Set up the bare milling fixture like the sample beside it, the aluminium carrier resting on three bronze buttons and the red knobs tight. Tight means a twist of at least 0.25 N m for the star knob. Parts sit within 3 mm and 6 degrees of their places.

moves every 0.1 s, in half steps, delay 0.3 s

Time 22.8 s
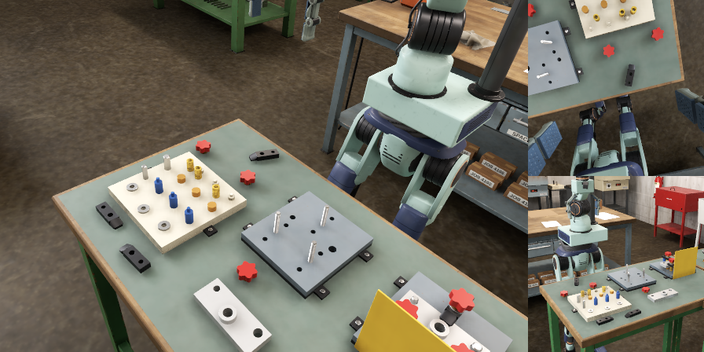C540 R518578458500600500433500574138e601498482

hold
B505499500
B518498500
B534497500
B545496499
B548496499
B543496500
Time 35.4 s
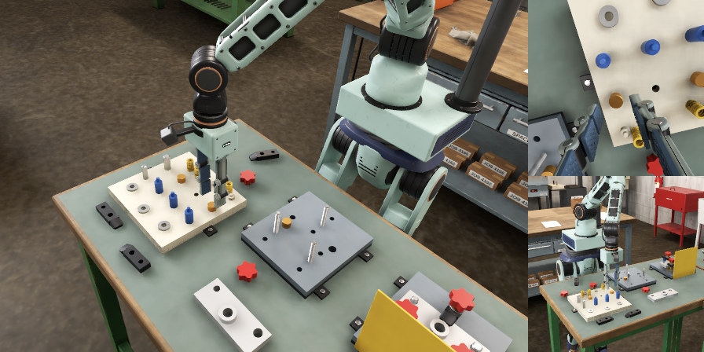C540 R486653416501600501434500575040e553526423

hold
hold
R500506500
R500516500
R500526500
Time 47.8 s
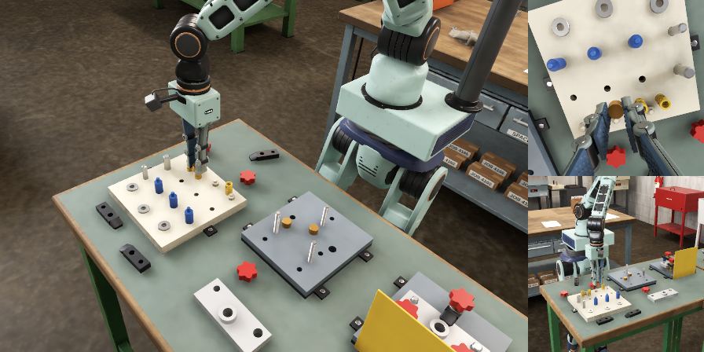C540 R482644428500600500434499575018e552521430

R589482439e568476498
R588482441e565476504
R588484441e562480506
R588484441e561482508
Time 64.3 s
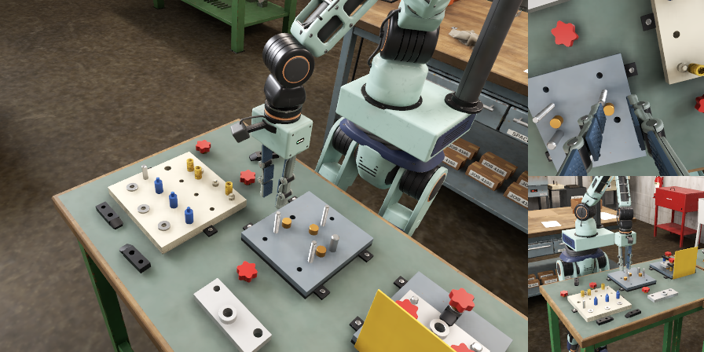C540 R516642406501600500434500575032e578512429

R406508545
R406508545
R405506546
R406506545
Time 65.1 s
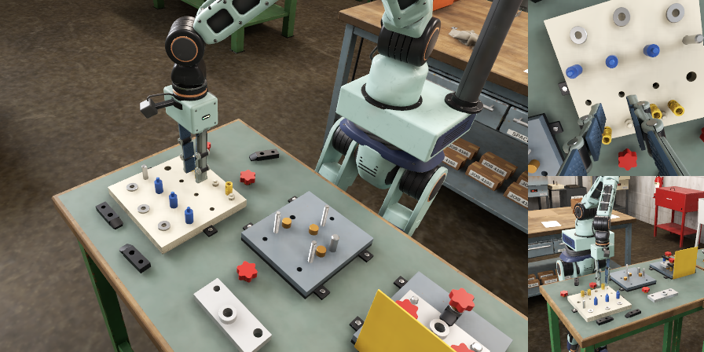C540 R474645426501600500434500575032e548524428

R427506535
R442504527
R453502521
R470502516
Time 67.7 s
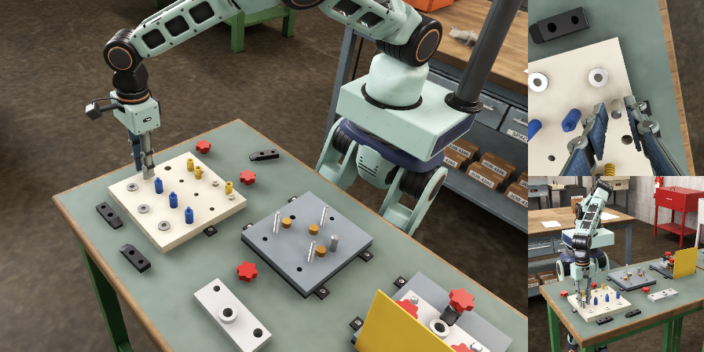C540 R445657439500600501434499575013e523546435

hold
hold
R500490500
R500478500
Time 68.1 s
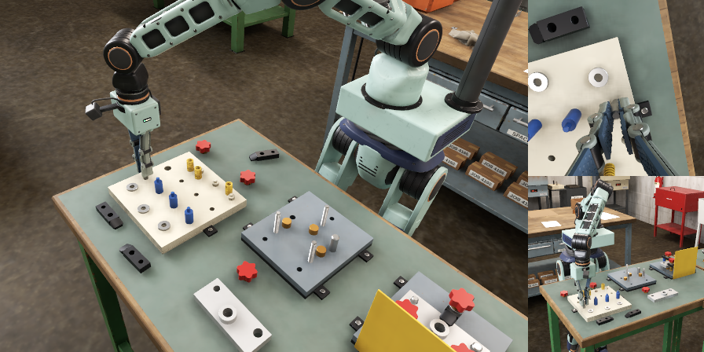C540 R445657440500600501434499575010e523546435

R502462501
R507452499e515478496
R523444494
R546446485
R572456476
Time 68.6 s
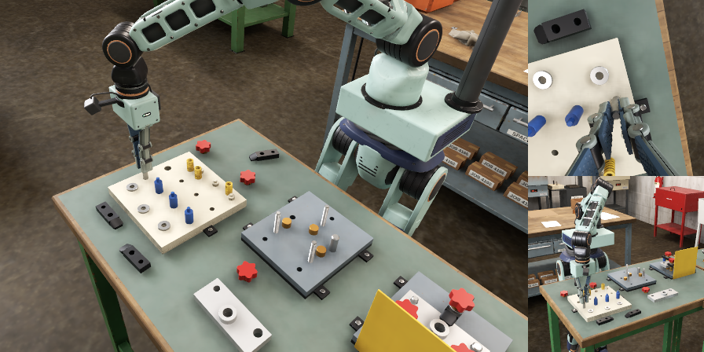C540 R445653440500600501434499575010e524544435

R592472468
R602488466
R605496465e575452484
R604500467e573458488
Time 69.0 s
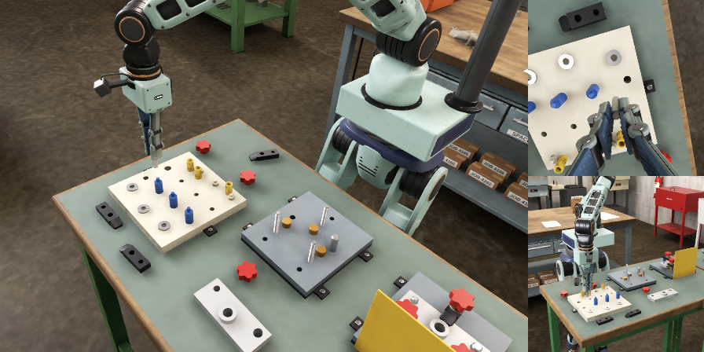C540 R455642436500600501434499575010e534532433

R605500465e572460496
R605500465e569462501
R602500466e567466505
R605502465e567468509
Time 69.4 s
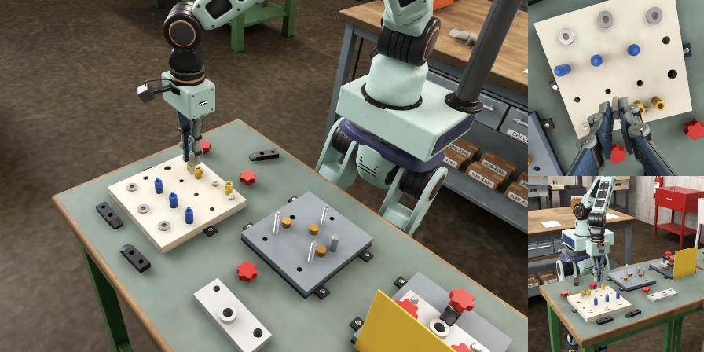C540 R477640429499600501434499575010e551521431

R604500467e565472513
R604500467499498497500e564474514
R599504467
R591510470
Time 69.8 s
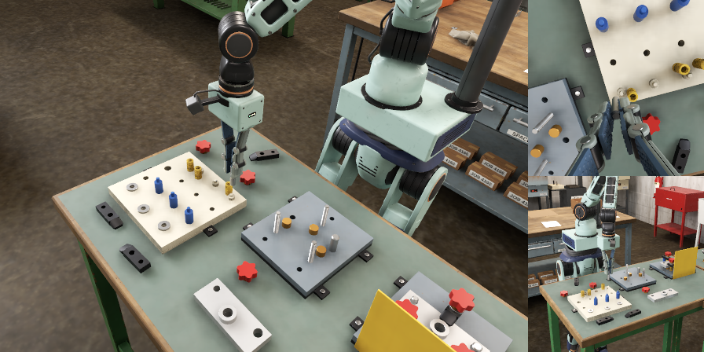C540 R500640421499600501434499575010e567513432

R578516474
R557526480
R533532488
R517530493
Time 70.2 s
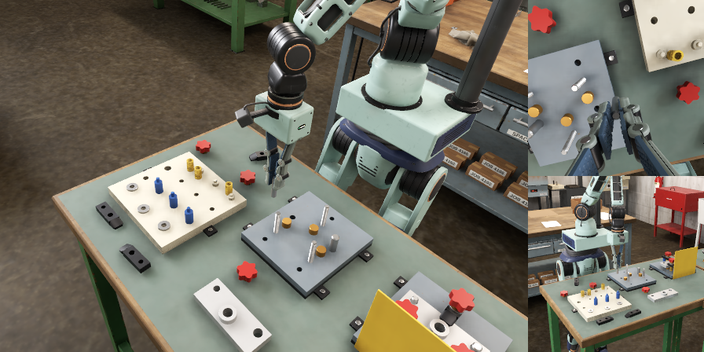C540 R522641414500600501434499575010e580508435

R505520498
R502508501
R500502500
R500500500
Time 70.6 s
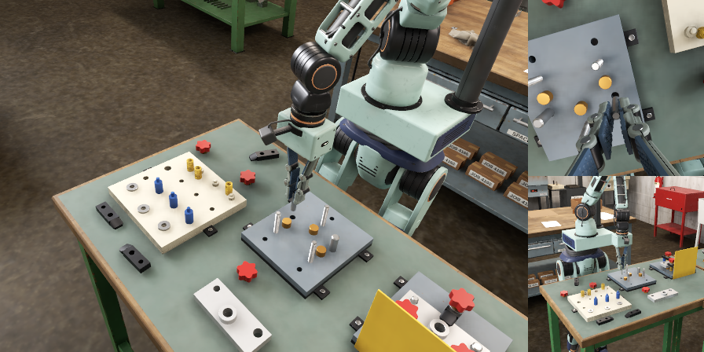C540 R530647411500600501434499575010e582509433

hold
R500500500
R500506500
R500514500
R500516500
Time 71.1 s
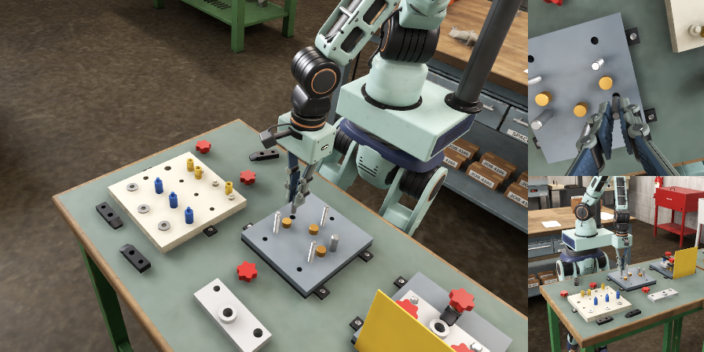C540 R531649411500600501434500575010e581510432

R500516500
R500514500
R500510500
R500504500
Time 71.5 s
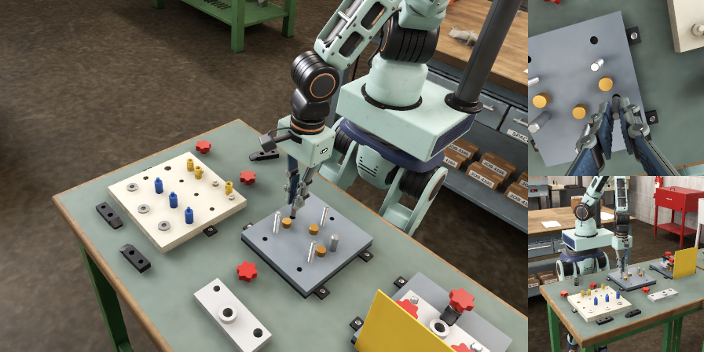C540 R531651411500600501434500575010e580511430

hold
hold
R500508500
R500514500
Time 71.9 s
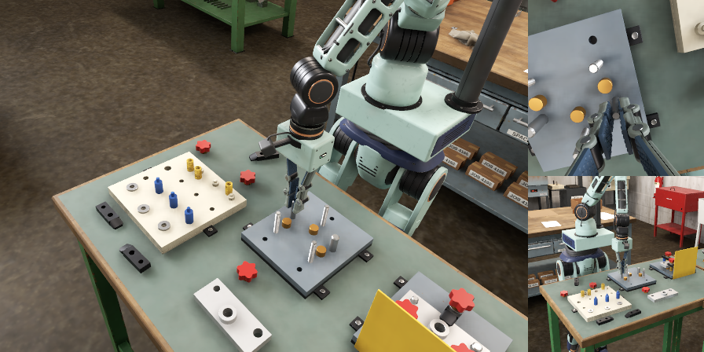C540 R531653411500600501434500575010e579512429

R500514500
R500512500
hold
hold
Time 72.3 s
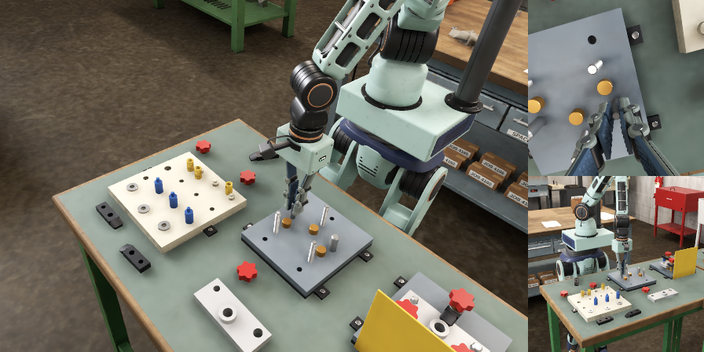C540 R531655411500600501434500575010e578513428

R500502500500500500517
hold
hold
hold
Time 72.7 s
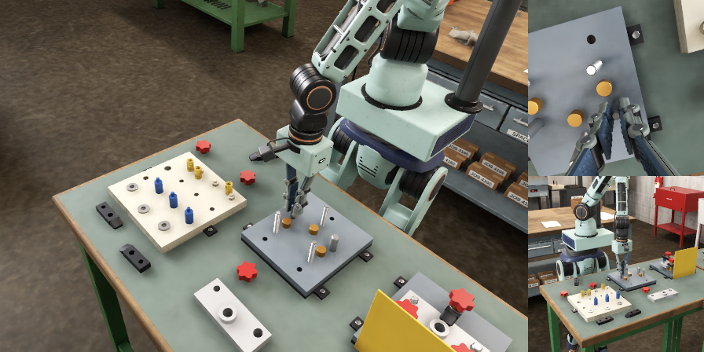C540 R531656411500600501434500575011e577513427

hold
hold
R500492500
R500480500
R499460497
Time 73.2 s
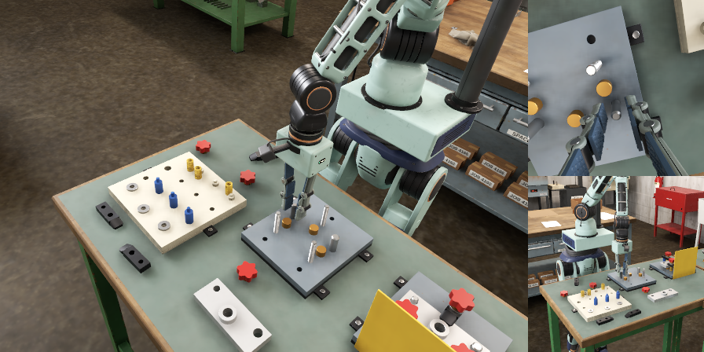C540 R531656411500600501434500575028e577513427

R497446492500502500524
R488444476500506500500e531486513
R477452457500514500500
R467468436502532501500
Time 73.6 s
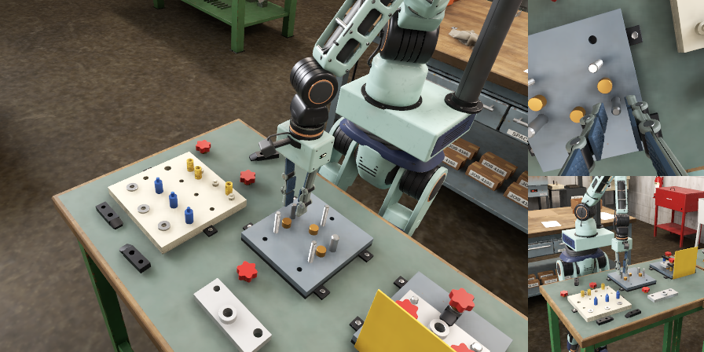C540 R531652411500600501434500575028e579511430

R460482424502550501500
R461496427500558500500
R462502429498562499500
R463506432499564502500
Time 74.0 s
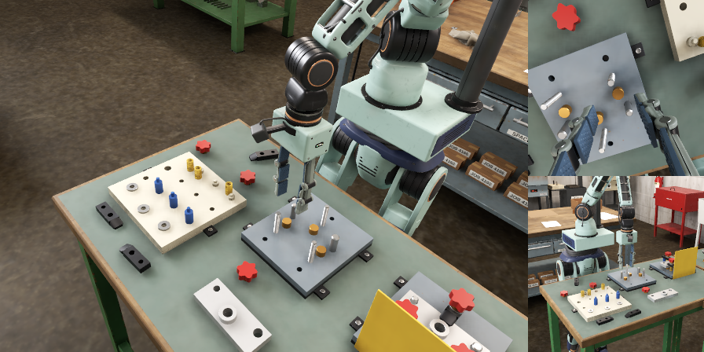C540 R526641402500600501444499583052e584511429

R464506433499564502500
R466506434497562501500
R464506433497564501500e491558451
R464508433500564500500e490562453
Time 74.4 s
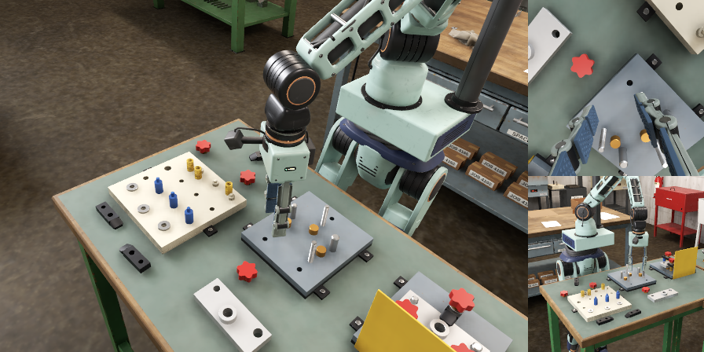C540 R517641387500600502487499599052e583521416

R466508434500562500500e483560458
R463512432497562501500
R463518432497558501500
R467528436499544502500
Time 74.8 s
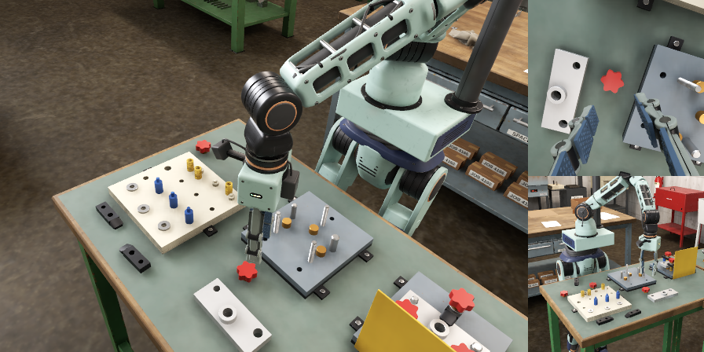C540 R510643372501600502535498594052e581534405

R470536444499530502500
R480540461497516501500
R488538479497506501500
R496528491
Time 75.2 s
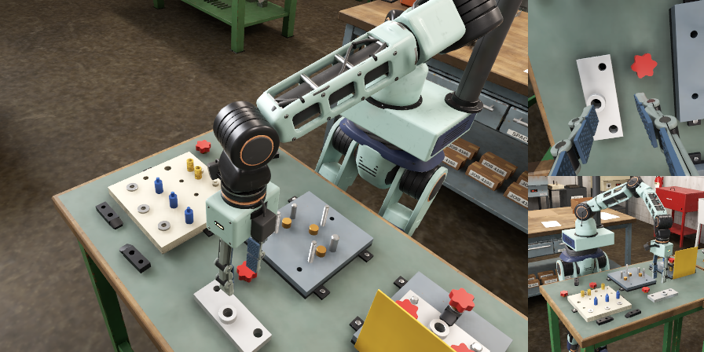C540 R502647357500600502570498572052e574548398

R498518495
R498508499
hold
hold
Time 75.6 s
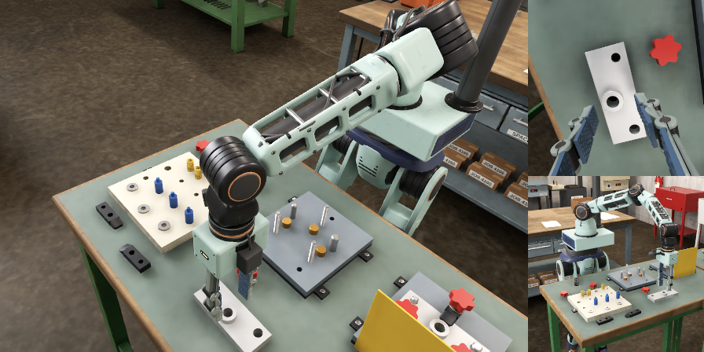C540 R499655351500600501575499566052e569557395

hold
R498506499
R498514499
R498524499
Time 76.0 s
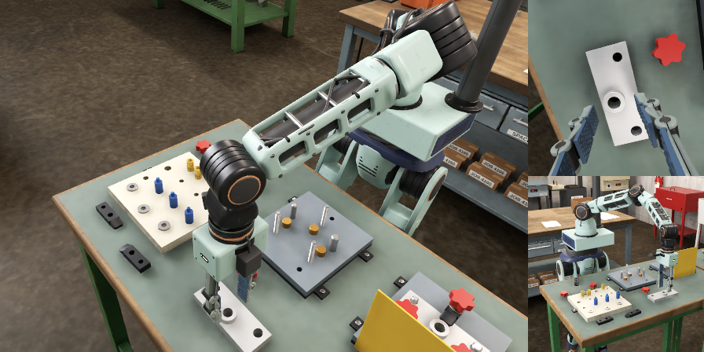C540 R499656351500600501575499567052e569557395

R496526498
R496520498
R500514500
R502508501
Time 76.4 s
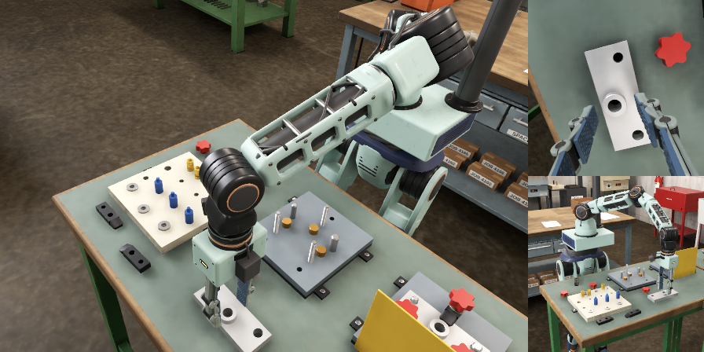C540 R498659351500600501575499567052e568559395

Re504506497
hold
R500498500500502500460
R500498500500502500460
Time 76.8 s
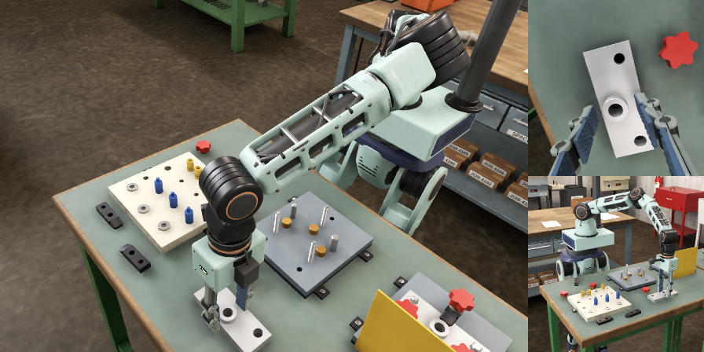C540 R498662351500600501575499567052e568561395

R500500500500500500460
R500500500500498500460
hold
R500500500500500500500
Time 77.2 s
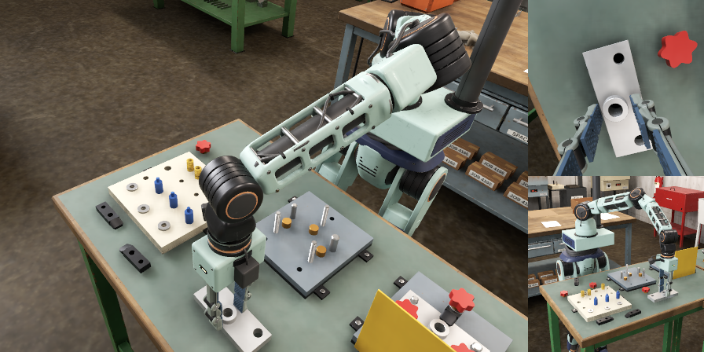C540 R498662351500600501575499566034e568561394

hold
hold
R498490499
R500478500
R499456502
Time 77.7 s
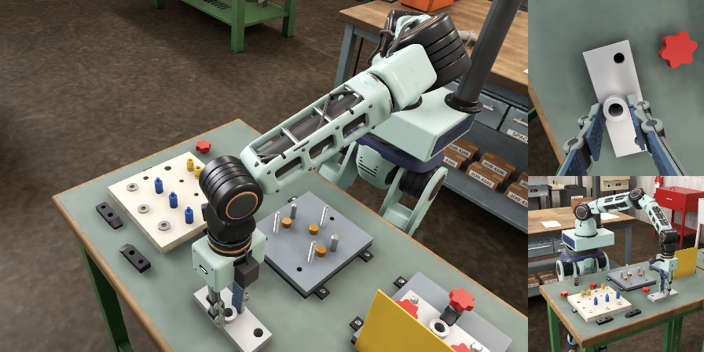C540 R498662351500600501575499566031e568561394

R503438504
R512428515
R525428530
R542436550e556436517
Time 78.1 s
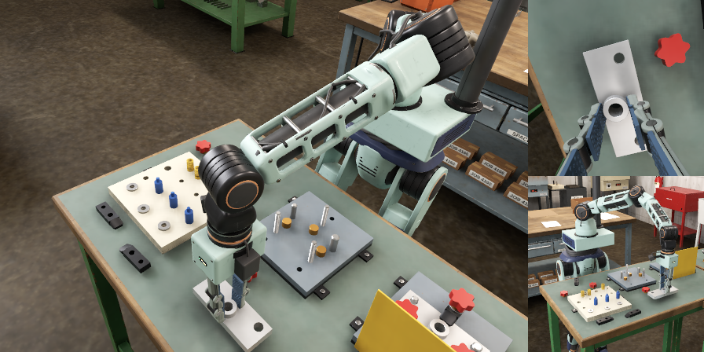C540 R498656351500600501575500566031e569558395

R554450565
R562464573
R564474577
R564482577
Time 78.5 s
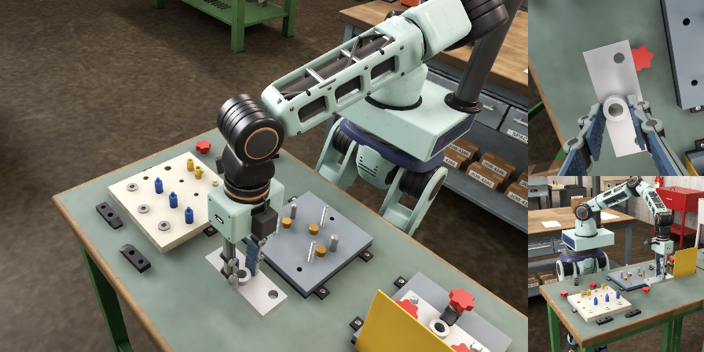C540 R505642359500600500575500566031e577546399

R567486581e557446542
R567490581
R562492576
R557500569
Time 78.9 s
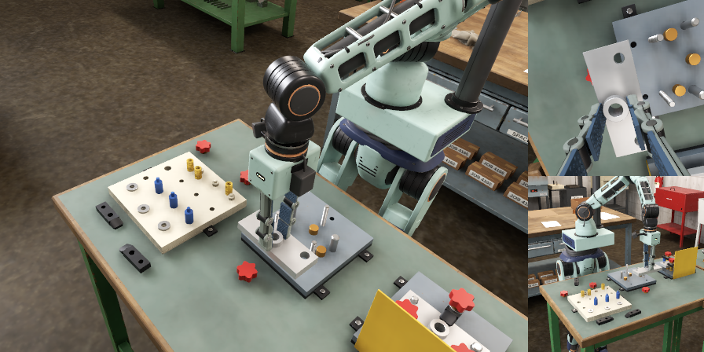C540 R519637376500600500575500566031e591530407

R549508558
R535520542
R521528526
R510524512
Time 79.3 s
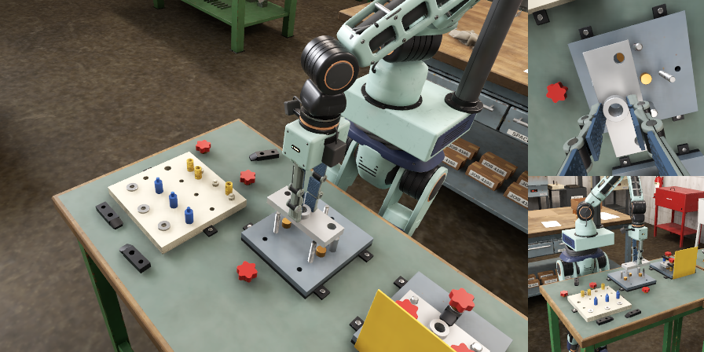C540 R534637394500600500575500566031e602518420

R502516505e501510489
R500506500
hold
R500498500
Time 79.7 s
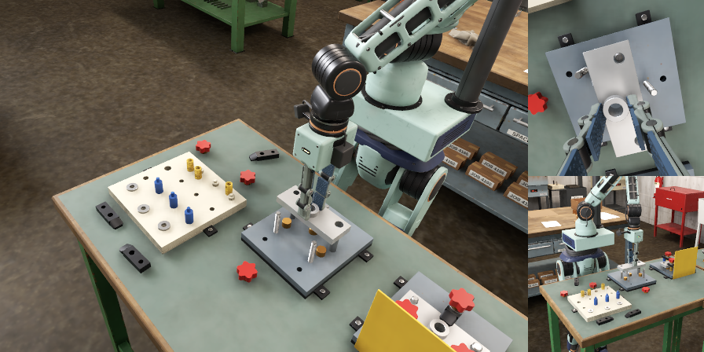C540 R537641397500600501575500566031e603518420

hold
R500500500
R500506500
R500512500
R500514500
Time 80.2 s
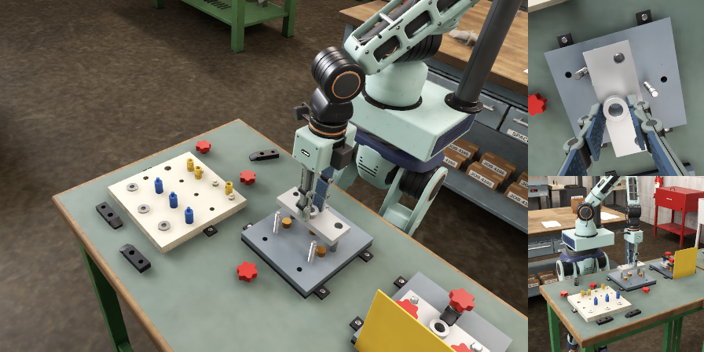C540 R537642397500600501575500566031e603519419

R500512500
R500508500
R500506500
R500504500500502500500
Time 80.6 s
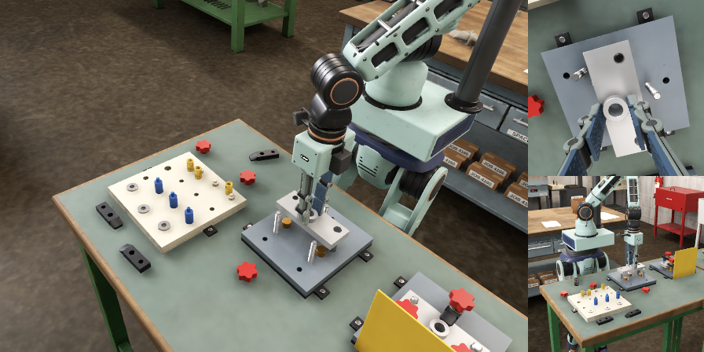C540 R537646397500600501575499566031e602520418

hold
hold
hold
R500504500
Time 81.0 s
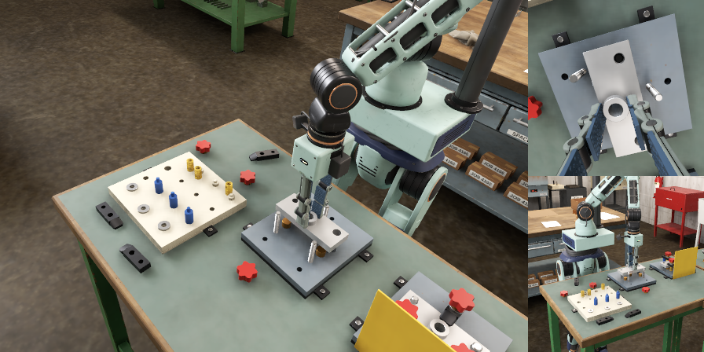C540 R537647397500600501575499566031e601521417

R500510500
R500518500
R500522500
R500518500
R500510500
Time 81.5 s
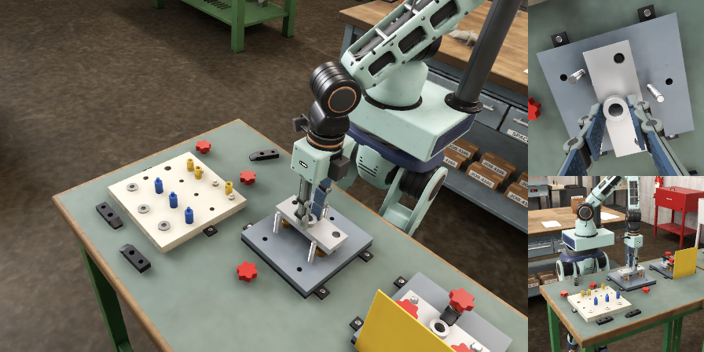C540 R536649397500600501575499566031e601521416

hold
hold
R500504500500500500517
hold
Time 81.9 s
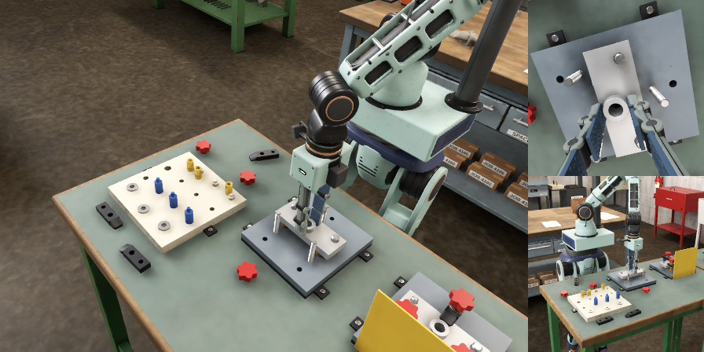C540 R536652397500600501575499566031e600523414

hold
hold
hold
hold
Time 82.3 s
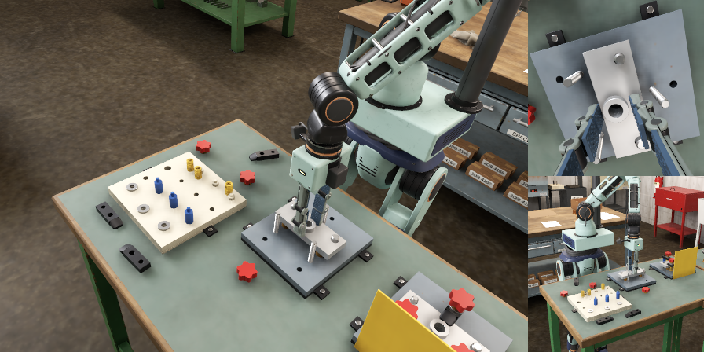C540 R536653397500600501575499566044e599523414

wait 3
R500490500
R499478502
R492462503
R480452504500496500489
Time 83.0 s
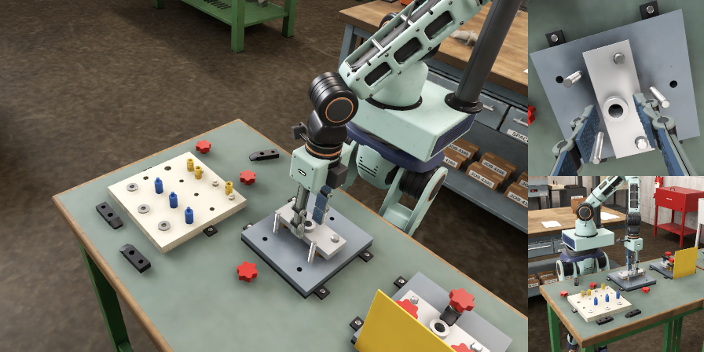C540 R536652397500600501575499566049e600523414

R457454505500482500500
R435468510500468500500e459494502
R423484511500452500500e443502494
R426496510500442500500
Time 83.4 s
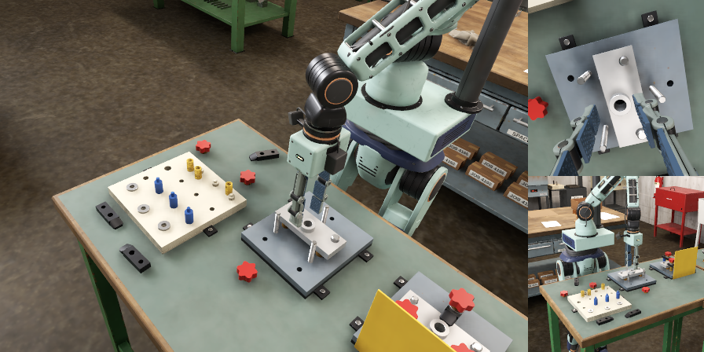C540 R533644398500600500573500568044e600520418

R430504510500438500500
R432508511500434500500
R433508509499434502500
R433508509499436502500
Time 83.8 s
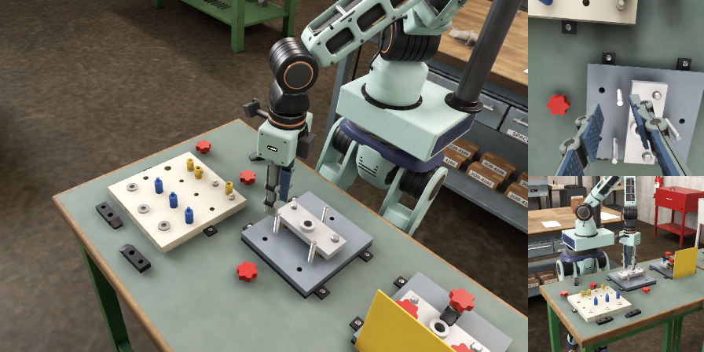C540 R516641400501600501538499593038e585519418

R435508510499436502500
R435510510500436500500
R433508509500436500500e445518503
R435508510499440502500e448520505
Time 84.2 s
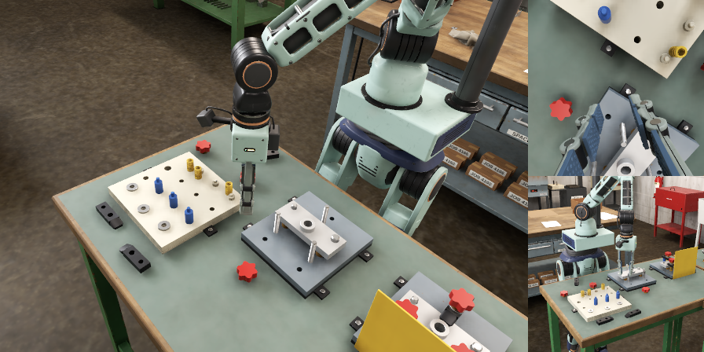C540 R503643402501600501495499600038e574521418

R433510509499446502500
R435510510499456502500
R442508509499470502500
R453506508500482500500
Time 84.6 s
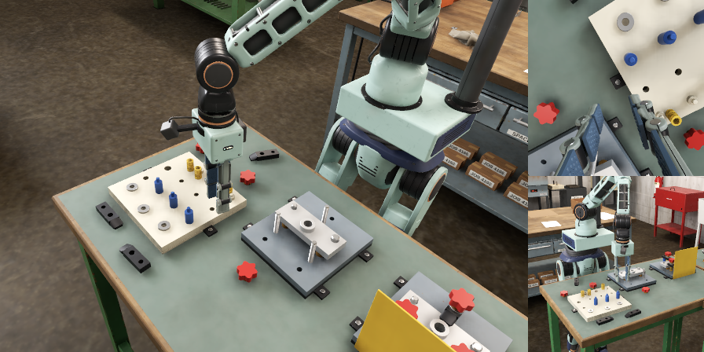C540 R489645404500600501450499587038e561525420

R469504504
R481502502499498502500
R491500500
hold
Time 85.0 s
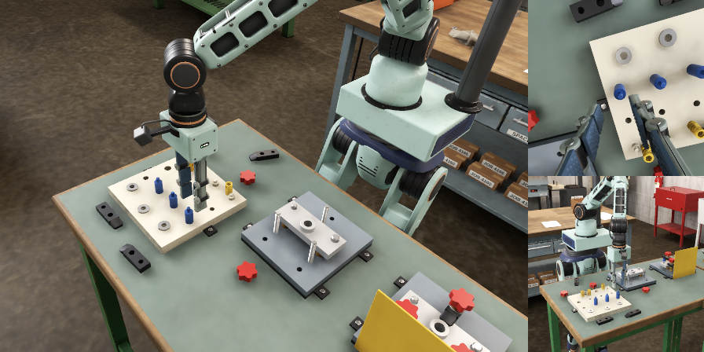C540 R477647406501600501434500575038e550530421

hold
hold
hold
hold
R500508500
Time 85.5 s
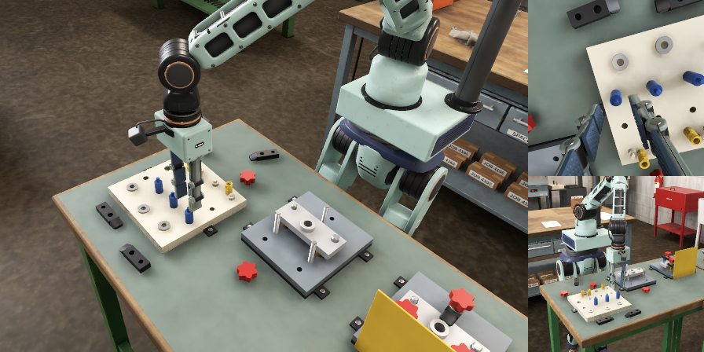C540 R475647406500600501434500575038e549531421

R500516500501502498500
R500530500
R500540500
R500538500
R500532500
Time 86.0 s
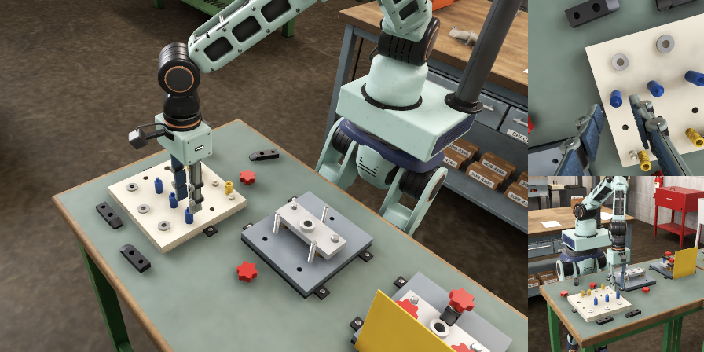C540 R475649406501600501434500575038e548532421

R500524500
R500516500
R500508500
hold
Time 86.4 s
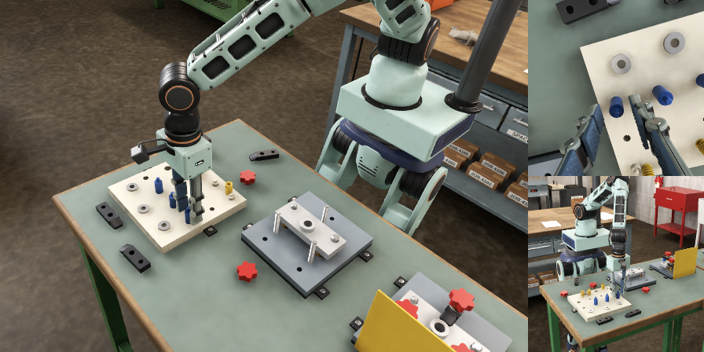C540 R475657406501600501434500575038e545536419

hold
R500498500500500500462
hold
R500500500
hold
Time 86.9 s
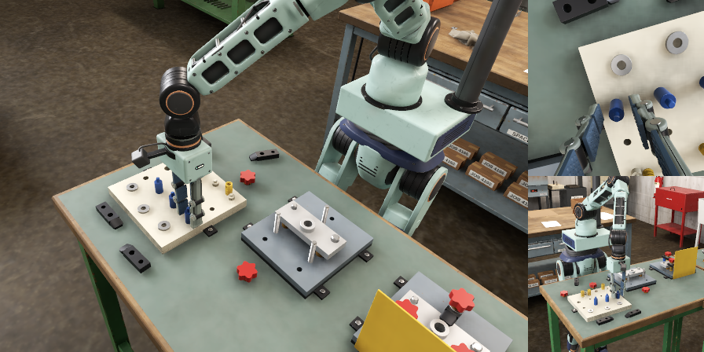C540 R475659406501600501434500575037e545537419

hold
hold
hold
hold
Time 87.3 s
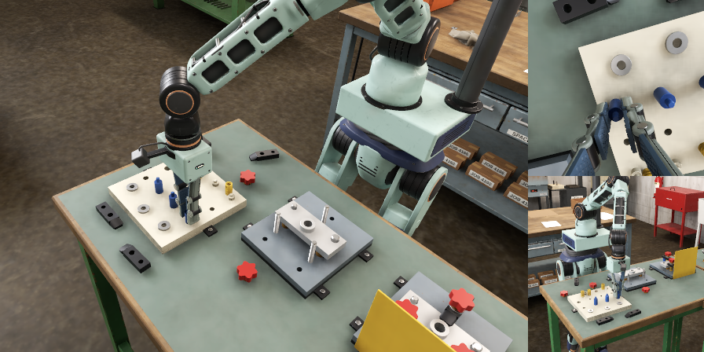C540 R475658406501600501434500575017e545537419

R500492500
R500480500
R503464499
R508454497e524476501
R529450492
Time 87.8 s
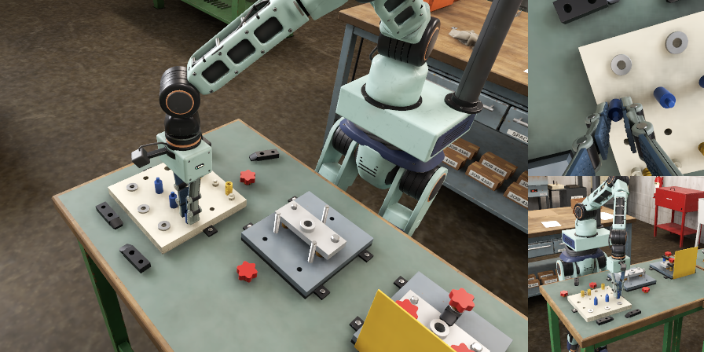C540 R475657406501600501434500575017e545535419

R555456485
R577468480
R593480475
R601488472
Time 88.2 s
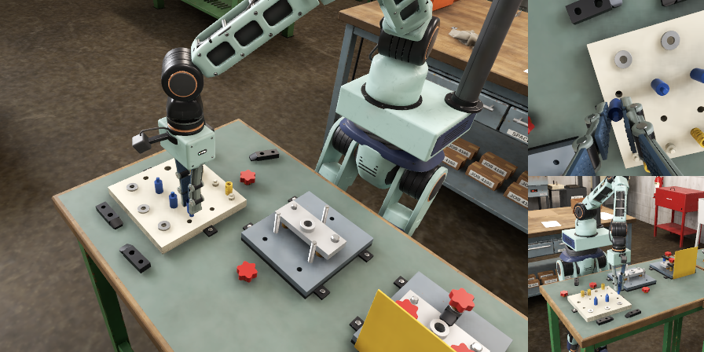C540 R478649405501600501434500575017e550531420

R598494473
R588504477
R572512480500498500500e544490497
R555522485
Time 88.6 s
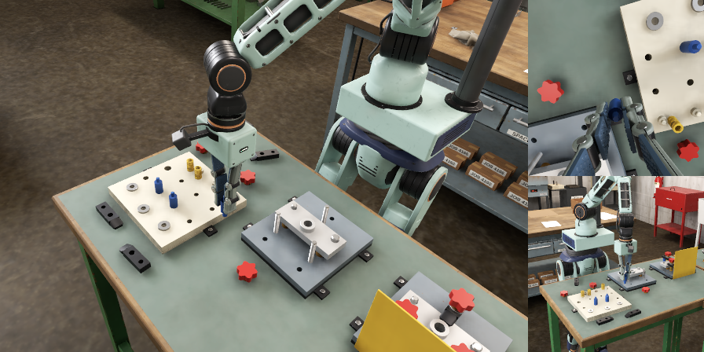C540 R500644399500600501434499575017e568519422

R534530490
R516526495499500497500
R505518498
R500508500
